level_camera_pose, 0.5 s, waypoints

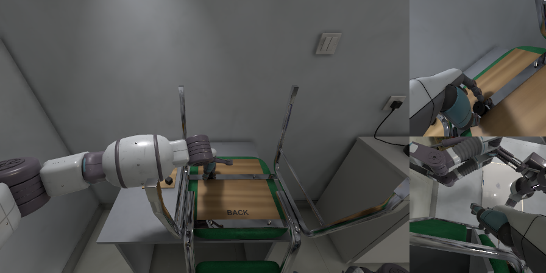R 320 705 214, -69 37 62, -72 -33 -61, 0, tips 83 118 98, 33 101 130, 7 105 137. L 18 564 515, 0 100 0, -14 0 -99, 10, tips 7 -38 153, 37 -81 154, 9 -55 87. Base. Head 0 35. Camera 1401, 0 58 81, 100 0 0
R580676304431537562428467439000t500500500i500500500m500500500 L504641379500600500486500401010t500500500i500500500m500500500 B500500500 E500500

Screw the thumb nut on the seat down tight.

Rt501500500 L505641379500600500486500401000t516487496i488513496
